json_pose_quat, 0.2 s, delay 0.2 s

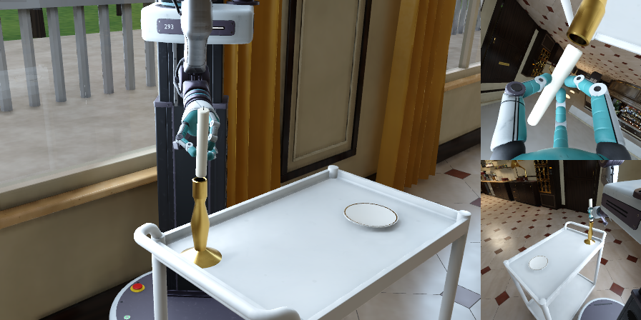R 481 92 948, 89 19 -41, -21 98 1, 18, tips 0 -21 122, 11 7 121, -11 7 121. Camera 1453 179 1302, -93 -2 -36, -3 100 2
{"arm": {"position": [0.481, 0.092, 0.948], "rotation": [0.539, -0.084, 0.836, 0.060], "gripper": 0.018, "thumb": [0.000, -0.021, 0.122], "index": [0.011, 0.007, 0.121], "middle": [-0.011, 0.007, 0.121]}}

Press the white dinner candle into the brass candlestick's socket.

{"arm": {"position": [0.481, 0.090, 0.943], "gripper": 0.003, "thumb": [0.000, -0.006, 0.115], "index": [0.010, -0.004, 0.118], "middle": [-0.010, -0.002, 0.119]}}
